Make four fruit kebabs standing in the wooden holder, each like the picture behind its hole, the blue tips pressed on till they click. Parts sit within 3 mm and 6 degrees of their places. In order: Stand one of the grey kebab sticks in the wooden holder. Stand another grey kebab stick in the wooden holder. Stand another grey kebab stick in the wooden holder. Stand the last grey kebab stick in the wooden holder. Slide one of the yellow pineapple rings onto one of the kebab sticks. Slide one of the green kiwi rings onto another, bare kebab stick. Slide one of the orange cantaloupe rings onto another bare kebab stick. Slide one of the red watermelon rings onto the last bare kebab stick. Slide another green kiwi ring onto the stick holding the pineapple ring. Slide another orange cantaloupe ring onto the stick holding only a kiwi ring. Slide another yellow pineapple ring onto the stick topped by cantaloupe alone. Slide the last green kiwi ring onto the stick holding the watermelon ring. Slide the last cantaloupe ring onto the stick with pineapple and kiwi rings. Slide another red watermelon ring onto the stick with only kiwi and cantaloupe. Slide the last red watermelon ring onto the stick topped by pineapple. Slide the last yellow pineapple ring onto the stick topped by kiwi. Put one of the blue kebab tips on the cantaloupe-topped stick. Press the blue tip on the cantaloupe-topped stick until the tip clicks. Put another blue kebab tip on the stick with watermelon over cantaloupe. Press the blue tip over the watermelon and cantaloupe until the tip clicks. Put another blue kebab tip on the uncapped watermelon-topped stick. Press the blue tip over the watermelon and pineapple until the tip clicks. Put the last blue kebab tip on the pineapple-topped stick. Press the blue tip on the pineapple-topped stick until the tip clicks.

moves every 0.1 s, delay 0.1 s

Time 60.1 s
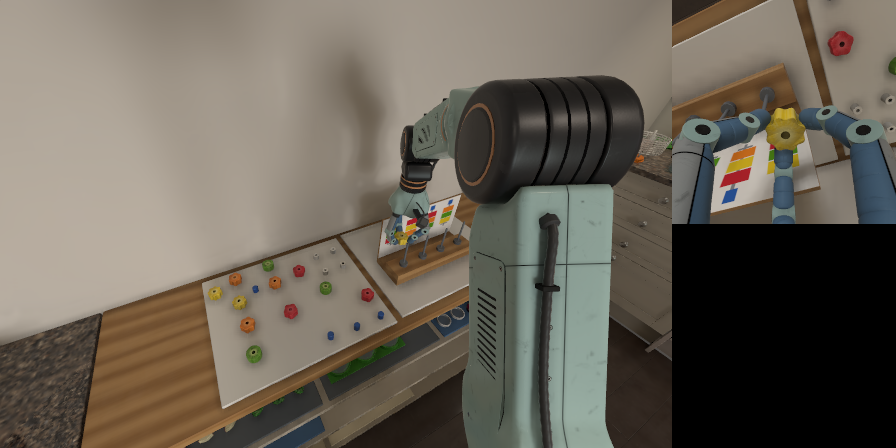C540 R548621390500600500407500537029t500478646i520512646m481510646e544528310 E473539

R550491525500489500500
R550492525501489499500
R549493525501490499500
R550494525500491500500
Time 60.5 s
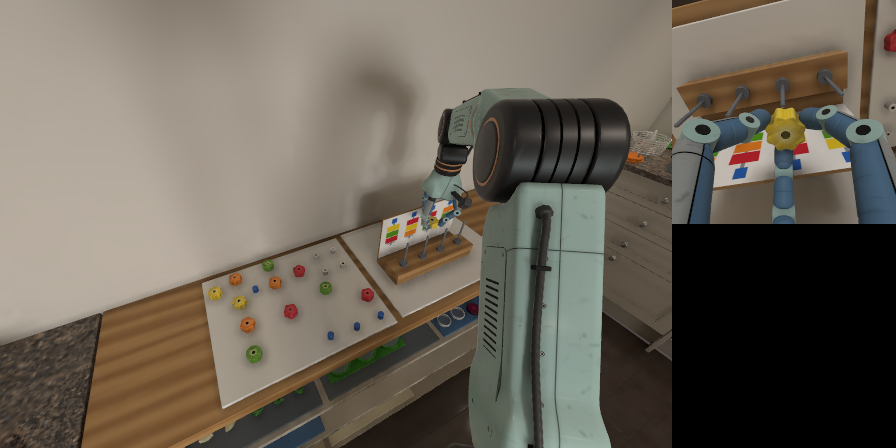C540 R570617400500600500402500521029t500478646i520512647m481511646e554535319 E473539

R549496525500491500500
R545498523501492499500
R538500520501494499500
R526503513501496500500
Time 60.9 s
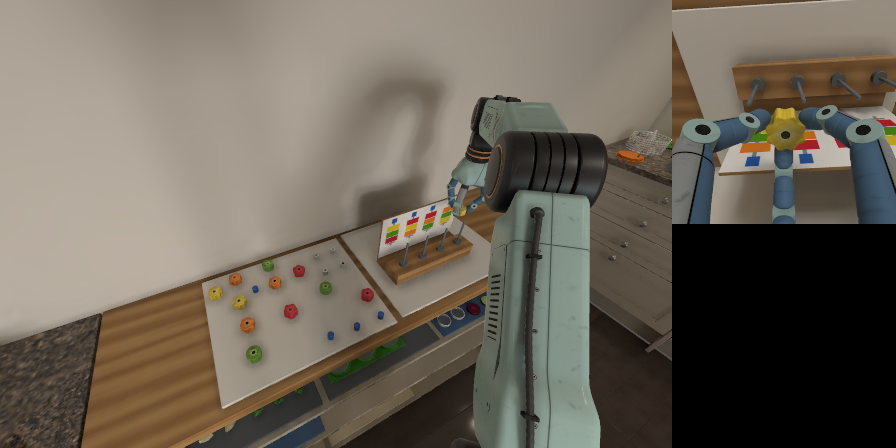C540 R590615410500600500400500509029t500478646i520512647m481511646e564549330 E473539

R514505507
R506503503500499499500t500507498i491494496m508496497
Rt500506498i493495497m506497498
hold
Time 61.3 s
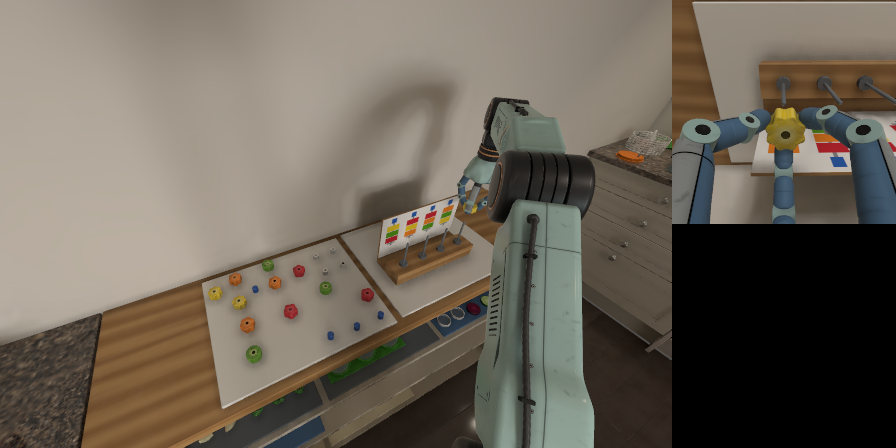C540 R596616413500600500400500506029t500478646i520512647m481511646e567553332 E473539

hold
R500509500m507496497
R499518501
R499521501
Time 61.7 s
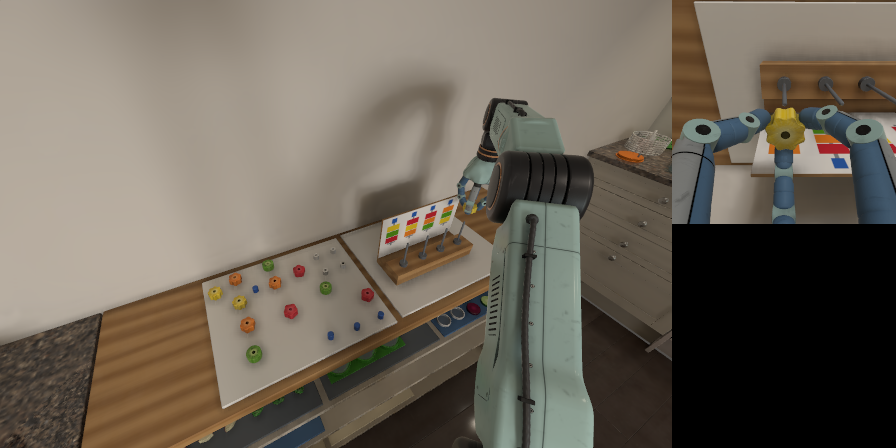C540 R596619413500600500400500506029t500478647i520512647m481511646e567554332 E473539

R499520500i492494496m508496496
R500519499t500507497
R500517500i491494496m508495496
R500518500m508495497
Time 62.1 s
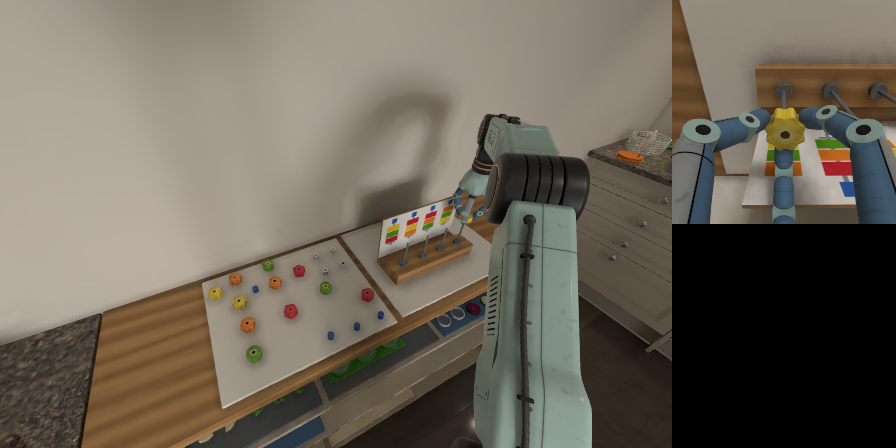C540 R596628414500600500400500506029t500478646i521512646m481511646e567555333 E473539

R500522500
R500530500t500508497
R500535500m509495496
R500530500
